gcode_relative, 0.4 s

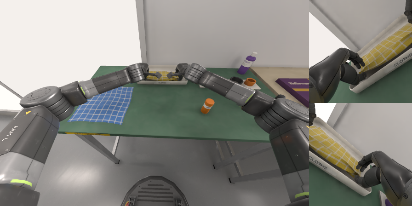R 714 -132 884, 41 0 -91, 91 10 41, 17, tips 15 31 124, 24 63 125, 7 63 125, -10 40 65, -21 39 59. L 711 77 885, 41 0 -91, -91 8 -41, 17, tips 15 -31 124, 24 -63 125, 6 -63 125, -10 -40 65, -22 -39 59. Base. Camera 155 2 1271, 66 2 -76, 3 -100 0

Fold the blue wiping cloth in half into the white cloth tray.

T1 G91 G1 X-12.2 Y-0.7 Z22.8 A0.0 B0.0 C0.0 S17.7
T2 G91 G1 X-12.5 Y-0.7 Z23.1 A0.0 B0.0 C0.0 S17.3
T2 M100 (ring) 0.2 0.0 0.9
